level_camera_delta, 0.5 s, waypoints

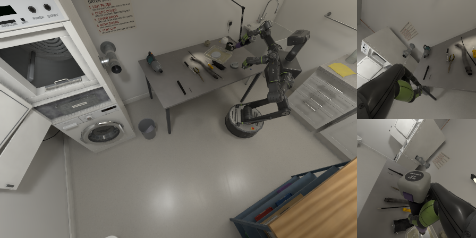R 710 794 1437, -26 97 0, -96 -26 -8, 34, tips 15 19 124, 21 66 125, 4 69 126, -12 70 122, -28 90 109. L 583 778 1028, -28 95 13, 86 31 -41, 0, tips 15 -37 124, 16 -58 126, 7 -44 68, -10 -42 61, -21 -40 55. Base. Camera 1965, 1 85 53, 100 -1 0

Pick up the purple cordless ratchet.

R490484500498526504485t496517497i500500500m500490496r501495498l500500500 L501500500500500500501t500496499i500505499m500500500r500500500l500500500 B500500500
